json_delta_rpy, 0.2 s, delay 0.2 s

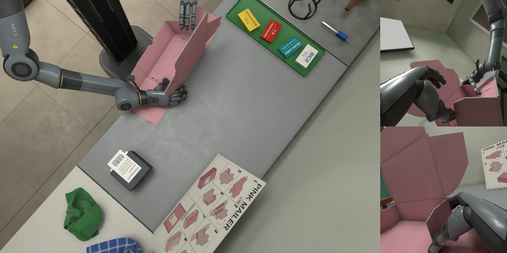R 518 -102 28, 2 85 -53, 95 15 26, 93, tips 17 -10 121, 28 95 126, 6 105 125, -18 104 121. L 405 106 115, 48 -65 -59, -34 49 -81, 65, tips 17 -6 124, 27 -87 125, 6 -88 124, -16 -89 121. Base. Camera 767 -300 1011, -8 11 -99, 77 64 1

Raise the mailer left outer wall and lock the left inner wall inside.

{"right": {"grip": 0.99}, "left": {"position": {"x": -27.9, "y": 29.6, "z": -19.8}, "rotation": {"roll": -3.7, "pitch": -2.9, "yaw": 3.6}, "grip": 0.50, "thumb": {"thumb_x": 0.9, "thumb_y": -13.5, "thumb_z": 0.0}, "index": {"index_x": -1.2, "index_y": 7.8, "index_z": 0.0}, "middle": {"middle_x": 0.0, "middle_y": 3.7, "middle_z": 0.0}, "ring": {"ring_x": 0.0, "ring_y": 2.3, "ring_z": 0.0}}}
